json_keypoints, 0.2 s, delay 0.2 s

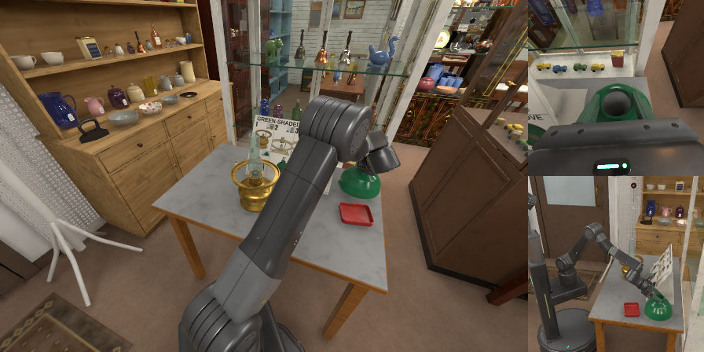R 407 -691 143, 61 -49 -62, -63 -78 0, 57. Camera -89 -34 643, 73 -28 -62, -36 -93 0
{"arm": {"points": [333.6, -631.8, 217.3, 431.6, -660.5, 143.3, 383.2, -720.8, 143.1]}}

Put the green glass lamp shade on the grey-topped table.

{"arm": {"points": [337.5, -630.4, 187.7, 431.8, -663.8, 113.7, 390.4, -715.2, 113.5]}}
